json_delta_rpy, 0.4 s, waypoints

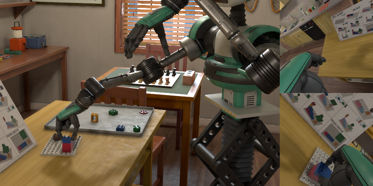R 655 -77 61, 0 -1 -100, 96 -29 1, 15, tips 15 25 124, 15 65 125, 6 45 62, -10 43 56, -22 42 51. L 457 291 441, 0 0 -100, -100 0 0, 96, tips 15 12 123, 21 -106 124, 4 -106 125, -13 -107 122, -28 -104 102. Base. Camera 806 1405 637, -27 -93 -26, -96 28 2

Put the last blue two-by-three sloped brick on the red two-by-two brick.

{"right": {"position": {"x": -0.6, "y": -1.9, "z": -10.0}, "rotation": {"roll": -0.2, "pitch": 0.7, "yaw": -0.2}, "grip": 0.00, "thumb": {"thumb_x": -0.1, "thumb_y": 8.9, "thumb_z": -2.1}, "index": {"index_x": 1.0, "index_y": -9.1, "index_z": -2.0}, "middle": {"middle_x": 0.0, "middle_y": -0.7, "middle_z": 0.9}, "ring": {"ring_x": -0.1, "ring_y": 0.3, "ring_z": -0.1}, "little": {"little_x": 0.7, "little_y": -0.9, "little_z": 0.6}}, "left": {"position": {"x": 3.8, "y": 0.3, "z": -0.6}, "rotation": {"roll": 0.1, "pitch": 0.0, "yaw": 0.0}}, "base": {"forward": 0.1, "left": 0.0, "turn_left": 0.0}}
